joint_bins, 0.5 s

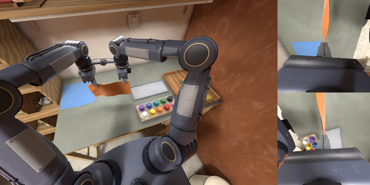R joints -6 31 25 84 -31 79 -39, 478 -91 215, 0 0 -100, 98 -22 0, 2. L joints -19 36 6 75 -22 79 -72, 516 82 215, 1 0 -100, -98 21 0, 2. Torso joints 468. Base. Camera 43 -26 674, 57 -21 -80, -34 -94 0

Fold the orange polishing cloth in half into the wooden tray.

128 128 128 128 128 128 128 2 128 128 128 128 128 128 128 1 128 128 128 128
